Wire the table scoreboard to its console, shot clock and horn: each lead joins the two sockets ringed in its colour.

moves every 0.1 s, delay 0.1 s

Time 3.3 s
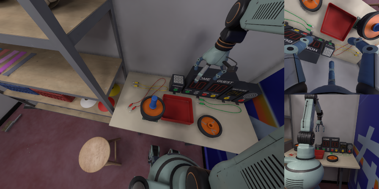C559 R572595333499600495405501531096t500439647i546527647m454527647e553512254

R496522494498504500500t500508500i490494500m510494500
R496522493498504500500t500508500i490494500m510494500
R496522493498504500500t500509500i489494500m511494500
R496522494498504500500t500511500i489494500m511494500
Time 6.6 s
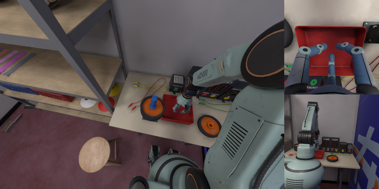C559 R559660312496598479424510564029t500478646i520511646m481511647e555526278

R499524497
R499523495
R498517488
R496510481
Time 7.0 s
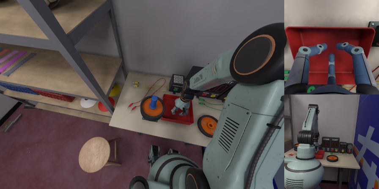C559 R559669310496598479424510564029t500478646i520511646m481511647e556531284

R493504471
R492501462
R492500460
R492500461
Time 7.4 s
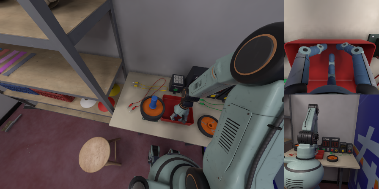C559 R556672298496598479424510564028t500478646i519511646m481511647e555529282

R493500467
R494500474
R496500483
R498499492
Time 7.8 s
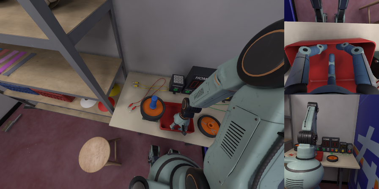C559 R553672284496598480424510564029t500478646i519511646m481511647e554526279

R500498499
R501495502
R502487506
R502480509
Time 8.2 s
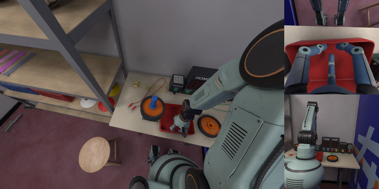C559 R553671283496598479424510564029t500478646i520511646m481511647e554525277

R501475508
R501474505
R501483502
hold
